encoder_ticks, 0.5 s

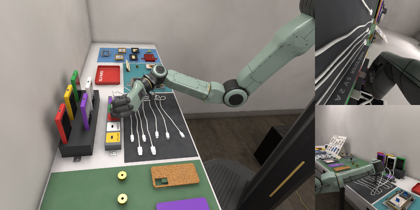R joints -30 18 85 67 -62 -142, 560 490 60, 62 71 -34, -73 68 7, 0, tips 21 50 128, 26 61 129, 8 54 76, -14 52 68. Torso joints 623. Base. Camera 108 832 532, 44 -66 -61, -79 -61 9
1709,2249,3015,2816,1341,430,0,21,50,128,26,61,129,8,54,76,-14,52,68,623,0,0,2048

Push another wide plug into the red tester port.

1709,2249,3015,2814,1340,430,0,26,69,114,30,42,115,8,53,76,-14,51,69,623,0,0,2048
